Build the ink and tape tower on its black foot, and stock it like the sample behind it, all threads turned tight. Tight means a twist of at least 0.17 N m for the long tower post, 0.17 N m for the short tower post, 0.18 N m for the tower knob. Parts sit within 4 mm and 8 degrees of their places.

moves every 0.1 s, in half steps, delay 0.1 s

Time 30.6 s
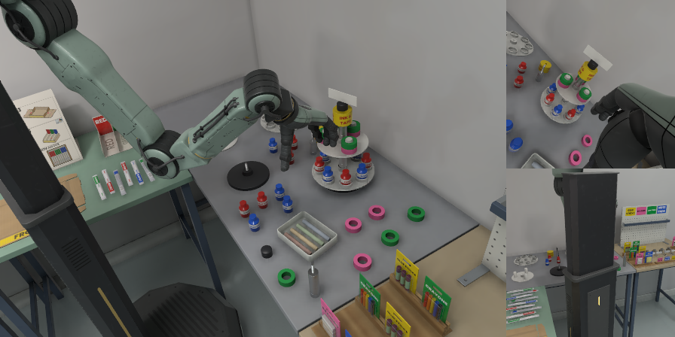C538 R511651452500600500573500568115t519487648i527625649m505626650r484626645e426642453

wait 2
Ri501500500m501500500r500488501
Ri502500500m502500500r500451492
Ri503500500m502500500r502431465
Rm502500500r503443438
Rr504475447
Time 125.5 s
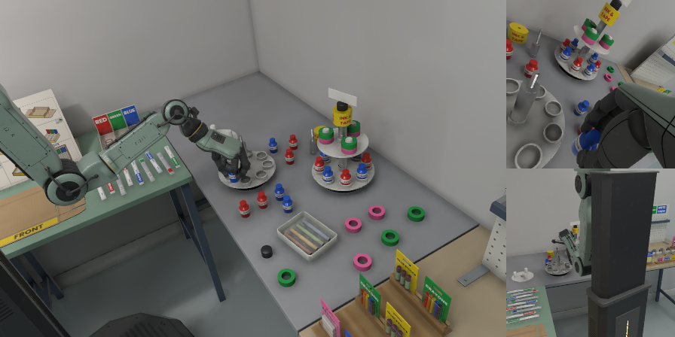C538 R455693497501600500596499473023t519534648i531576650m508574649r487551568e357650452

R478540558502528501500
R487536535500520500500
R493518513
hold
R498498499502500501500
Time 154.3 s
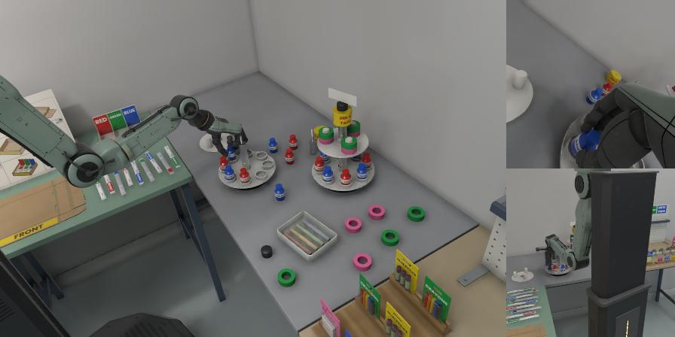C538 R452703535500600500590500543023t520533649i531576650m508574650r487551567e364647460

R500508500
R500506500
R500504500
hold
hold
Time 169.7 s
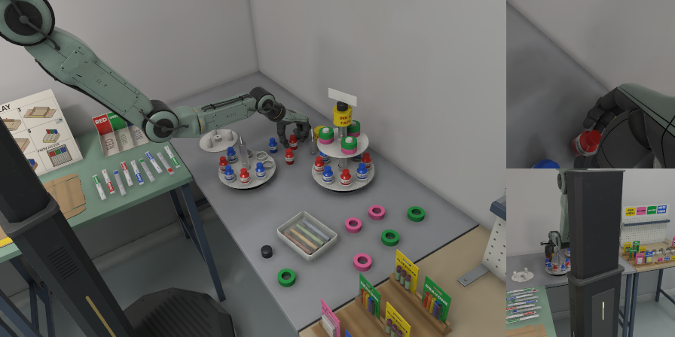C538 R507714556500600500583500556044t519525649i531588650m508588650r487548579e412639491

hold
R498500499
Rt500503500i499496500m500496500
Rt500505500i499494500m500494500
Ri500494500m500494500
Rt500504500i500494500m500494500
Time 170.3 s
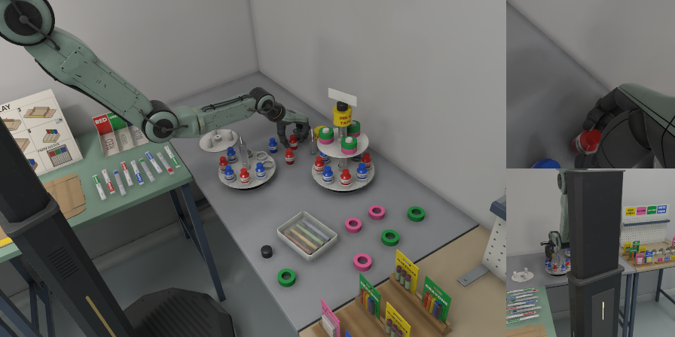C538 R507714556500600500583500556036t519528649i530583650m508583650r487548579e412640491

Rt500504500i500494500m500494500
Rt500504500i500494500m500494500
Rt500504500i500494500m500494500
Rt500501499i500498499m500499499
Rt501509498i499496498m500497498r500500499
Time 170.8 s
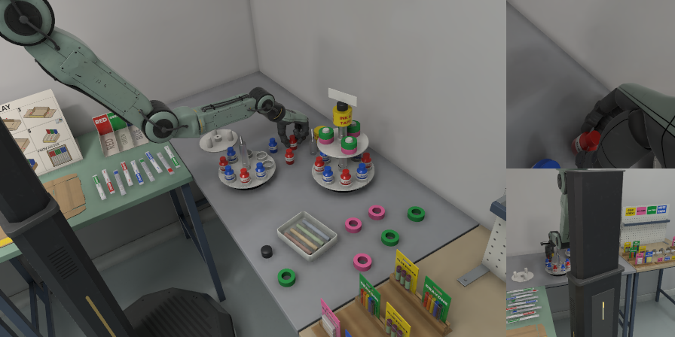C538 R507714556500600501583500556026t519531649i531576651m508575651r487548579e412640491

Rt502517496i499493498m500494497r500500496
Rt502522494i498490497m500491496
Rt502520494r500500496
R500484500i498488496m499490496r500500497
R500454500r500500497
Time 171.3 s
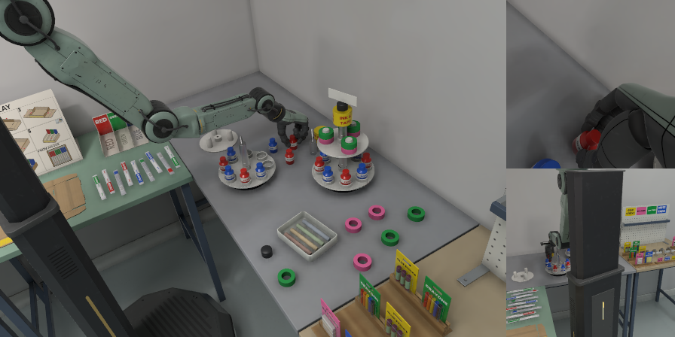C538 R507714556500600500583500556023t520534648i531577650m508575650r487548574e412640491

R492436497498508499500i499488497r500501497
R480434493497522500500
R464444489499530502500t501520495r500501497
R454458485500534500500
R445476480500534500500r500501497
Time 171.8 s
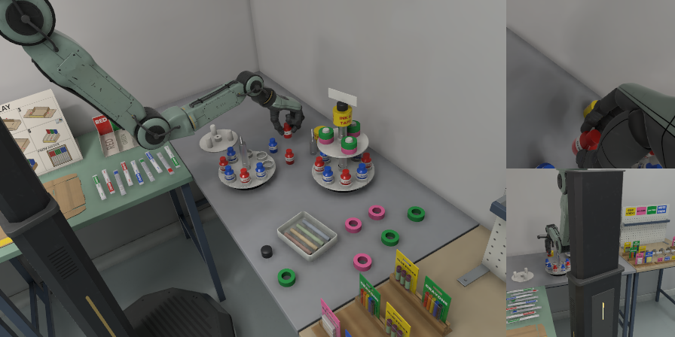C538 R501699554500600500591500542023t520533648i531576650m507575649r487550570e406643489

R441486480499534502500
R439494479499534502500
R439500479499534502500r500501499
R437504477499534502500
R437506477499536502500
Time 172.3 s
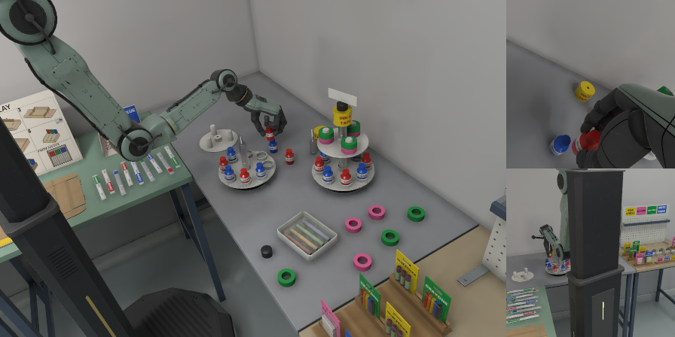C538 R485696548500600501599500511023t519533648i531576650m507575649r487551567e392648484

R437510477499536502500
R439512479497534500500
R441516480497534500500
R445520480499532502500
R459518485499524502500
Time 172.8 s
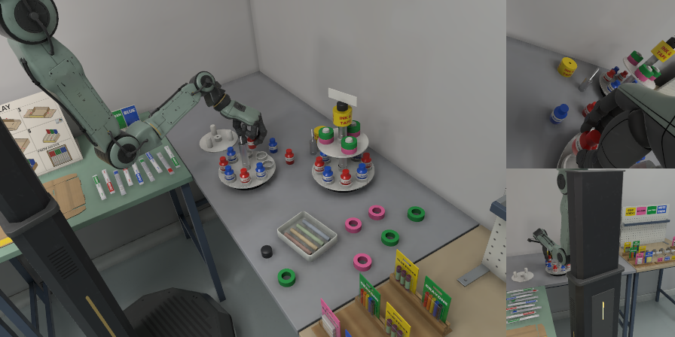C538 R469699542501600500597499478023t519533648i531576650m507575649r487551567e383650480

R480508493499512502500
hold
hold
hold
hold
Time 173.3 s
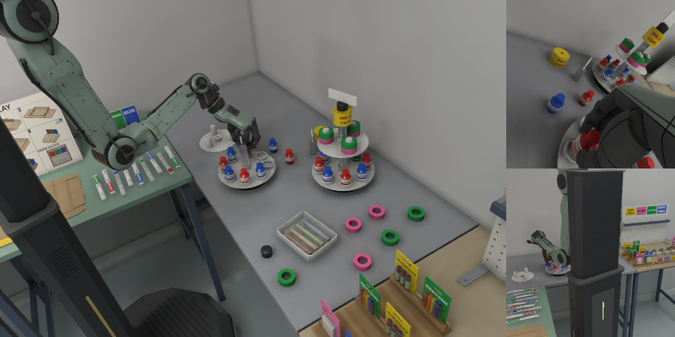C538 R465700540500600500595500470023t519533648i531576650m507575649r487551567e381651479

R499500502
hold
Rt502520494m500491497
hold
hold
R497500500
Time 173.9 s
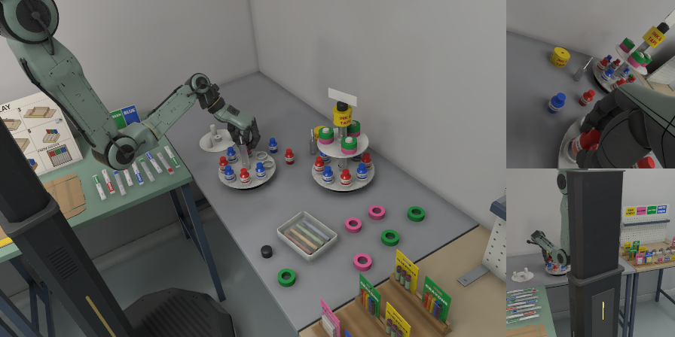C538 R465700540500600500595500470023t519533648i531576650m508575650r487551567e381651479

R496504502
R497508500
R500510500
R500510500
R500510500
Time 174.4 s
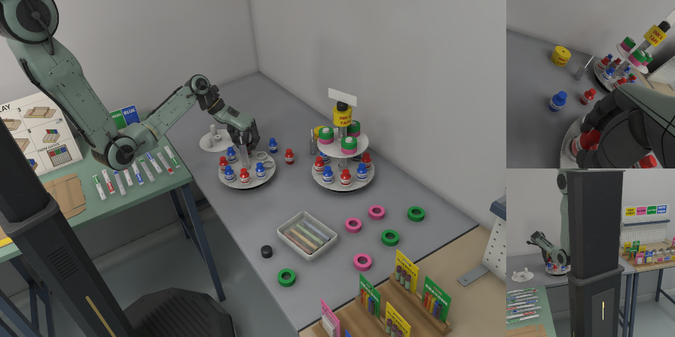C538 R464702541500600500595500470023t519534648i532576650m508575650r487551567e381651479

R498508499
R498508499
R500508500i497488496
R500510500
hold
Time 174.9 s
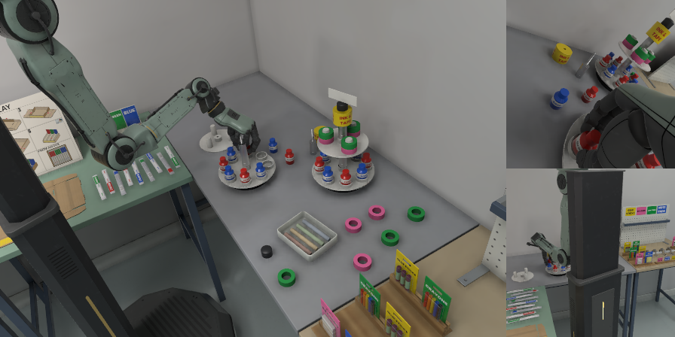C538 R464704540500600500595500470023t519533648i531576650m508575650r487551567e380651479

R500502500
hold
R500500500
hold
Rt501510497i499494498m500496498
Rt500501500i500499500m500499500
Rt500499500i500501500m500501500
hold
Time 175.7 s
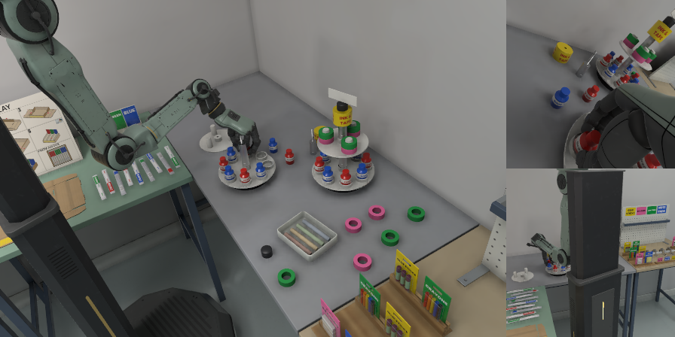C538 R464705541500600500595500470025t519532649i531577650m507575650r487551567e380651479

Ri500501500m500501500
Rt500499500i500501500m500501500
Rt500496500i500505500m500506500r500500501
Rt500492500i500510499m500512499r500498506
R500480500
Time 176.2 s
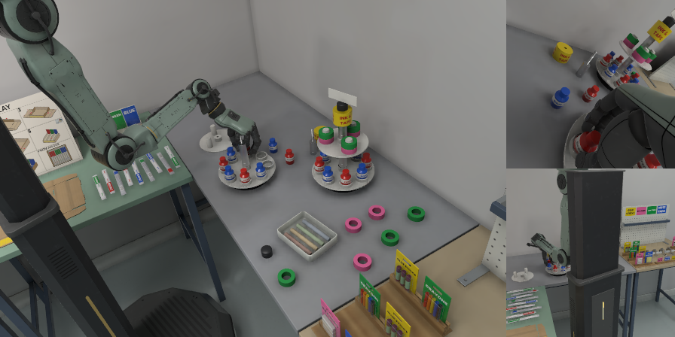C538 R464705540500600500595500470033t519528649i531581650m507580650r487551568e380651479

R500450500t500497500i500505500m501505500r500499506
R508432499500492500500r500499507
R522430496500480500500t500501500
R539446494500470500500
R557472492500464500500r500500502
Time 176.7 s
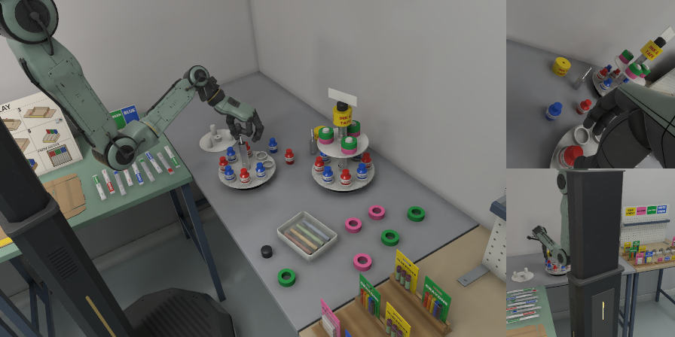C538 R467691540500600500598500480045t519524649i531588650m508588650r487548578e381651479

R566496491500464500500r500500501
R567510489501464498500
R565520488501462498500
R563526488501462498500
R561530490501464498500
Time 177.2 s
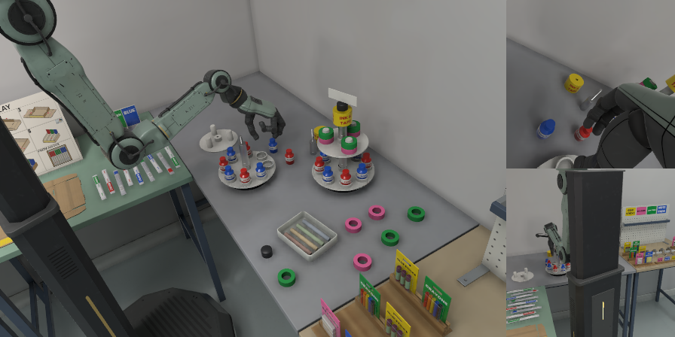C538 R485692537500600500599500515044t519525649i531588650m508588650r487548580e387650478

R561532490501464498500
R559534490501464498500
R553538491500466500500
R539530494501474498500
R518514496501488498500
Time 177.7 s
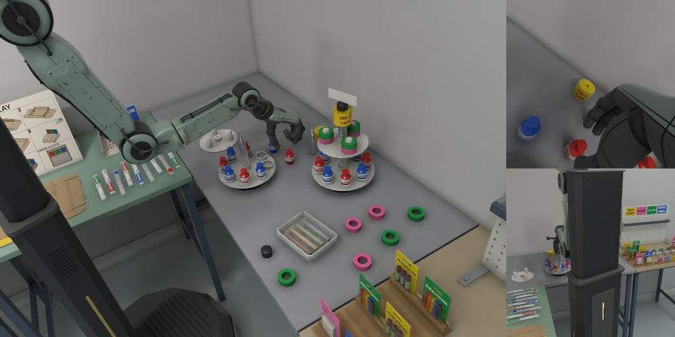C538 R501701535500600499588500547044t519525649i531588650m508588650r487548580e398647479

hold
R499500502
hold
R499512502
R499532502
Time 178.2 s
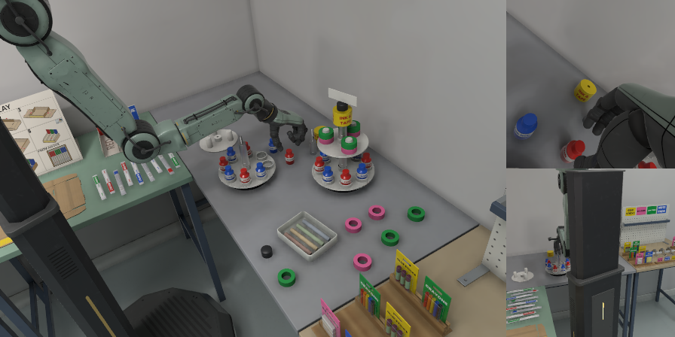C538 R502702534501600500587500549044t519525649i531588650m508588650r487548580e400647479

R499544502
R500542500
R500536500
R500530500
R500520500
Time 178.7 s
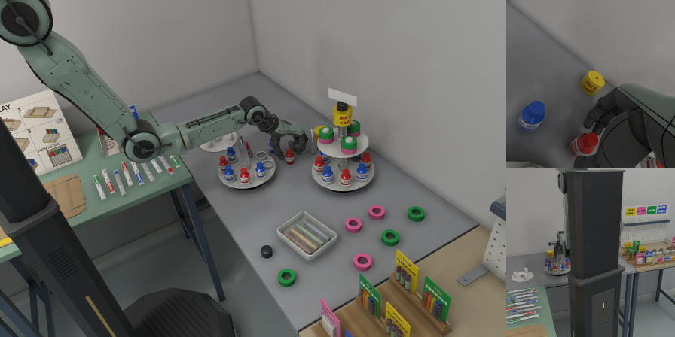C538 R502713535500600500587500549044t519525649i531588650m508588650r487548580e400647480

hold
hold
hold
hold
Rt500503500i500496500m500496500
Rt500505500i500494500m500495500
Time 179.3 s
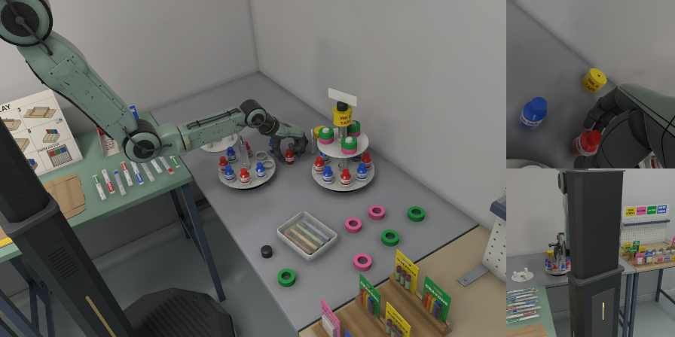C538 R502714535500600500587500549044t519525649i531588650m508588650r487548580e400647480

Ri500494500m500495500
Rt500504500i500494500m500495500
Rt500504500i500494500m500495500
Rt500504500i500494500m500495500
Rt500504500i500494500m500495500
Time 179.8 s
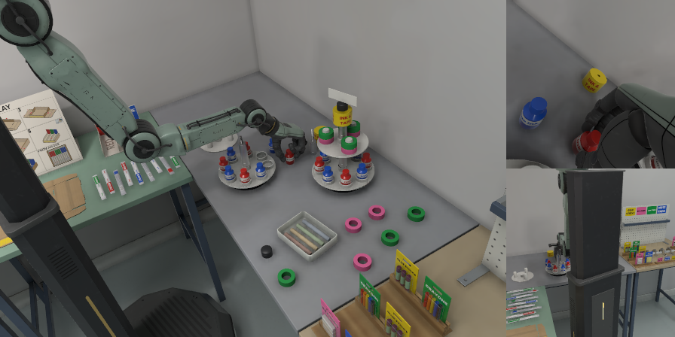C538 R502714535500600500587500549028t519531649i531577650m508578650r487548580e400647480

Rt500499500i500499500m500495500
Rt501504499i499497499m500498499
Rt501513497i499494498m499496498r500500498
Rt501517496i499492497m499495497r500500496
hold
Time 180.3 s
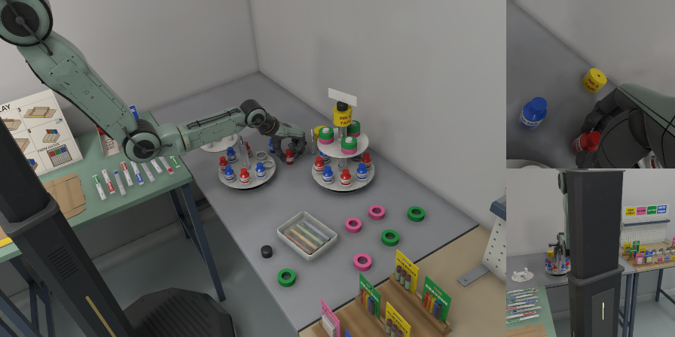C538 R502714535500600500587500549024t519533648i531575650m508576650r487548577e400647480

R500484500i499492498m500494498r500500496
R498454499t502515496r500500497
R490428493t502516496i499491498m500493498r500500497
R474416484t502517496m500492497r500501497
R453434469t502518495i498489496m500491496r500501497
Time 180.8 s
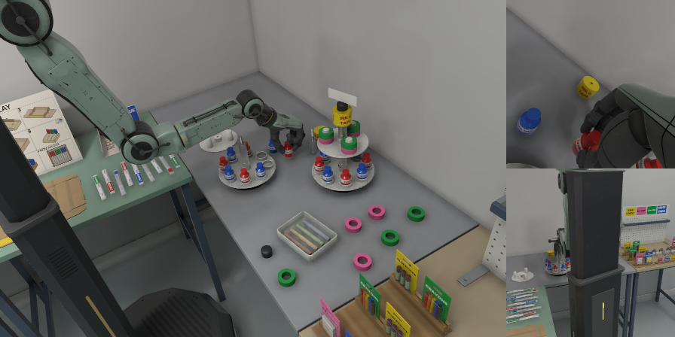C538 R499701533501600500587499549024t519533648i532575650m508576650r487549572e397648478

R431468453t503520494m500490496r500501497
R424502448500498503500r500501497
R435524456
R457526471499500502500
R481514489i498489497r500502499
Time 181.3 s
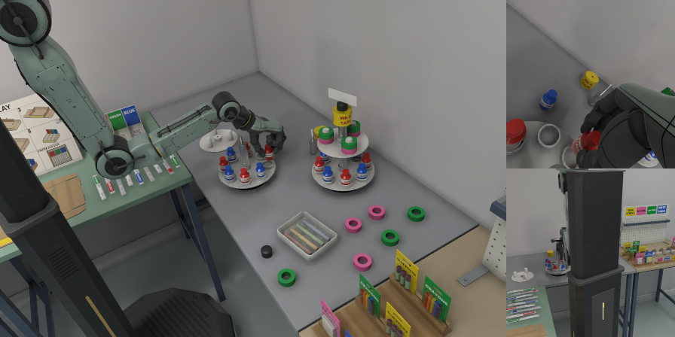C538 R483700522501600500587499550023t519533648i531575650m509576650r487550568e380652470

R497504498
hold
hold
hold
hold
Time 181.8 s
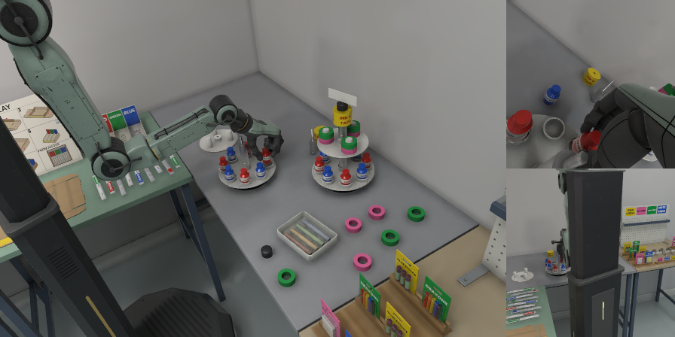C538 R482700522500600500587500550023t519533648i531575650m509576650r487552567e379652470

R500504500
R500508500
R500508500
R500508500
R500508500
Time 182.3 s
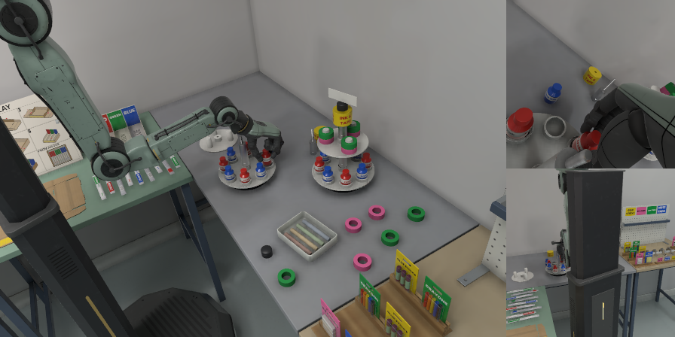C538 R482702522500600500587500550023t519533648i531575650m509576650r487552567e379652470

R500510500
R500510500
R500510500
R500508500
R500506500
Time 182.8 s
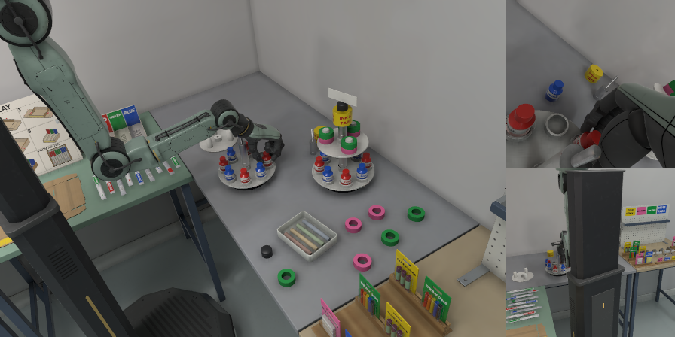C538 R482705522500600500587500550023t519533648i531575650m509576650r487552567e379652470

R500504500
hold
hold
hold
Rt502510498i499494499m499495499
Rt500501500i500499500m500499500
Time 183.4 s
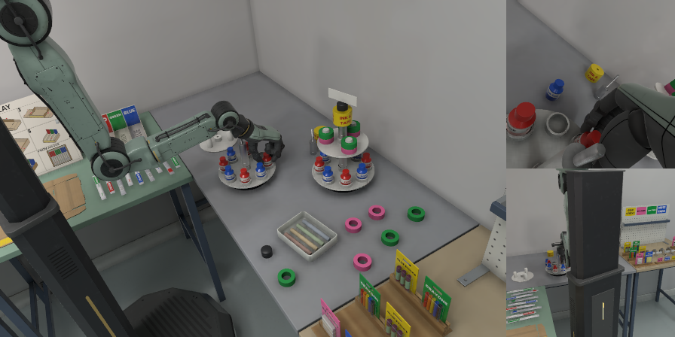C538 R483706522500600500587500550023t519533648i532575650m509576650r487552567e379652470

Rt500499500i500501500m500501500
hold
Rt500500499i500501500m500501500
Rt500499500i500501500m500501500
Rt500496500i500505500m500505500r500500501
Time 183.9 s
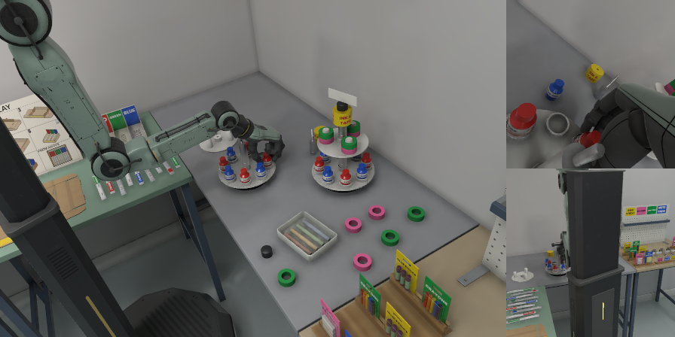C538 R483705522500600500587500550028t519531648i532577651m508578650r487552567e379652470

R500494500t500491500i499511499m500510499r500498505
R499470502t500493500r500499506
R501446506t500497500m500505500r500499506
R505438531500498500500t500501500r500499506
R510444559500496500500r500498505
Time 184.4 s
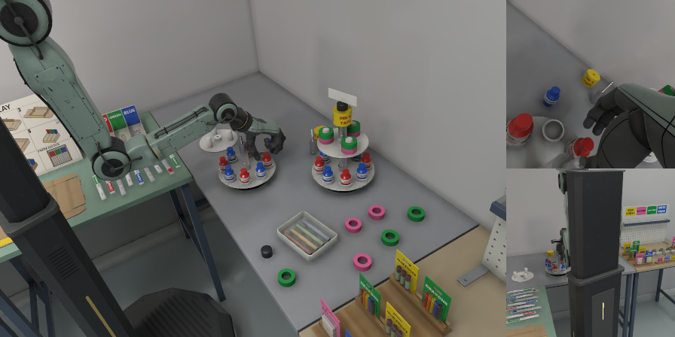C538 R483698523500600500587500550046t519523648i531588650m508588650r487550574e380652470

R515468582500494500500r500498504
R517494596499494502500
R517516596500494500500
R515528589
R509542566503496500500
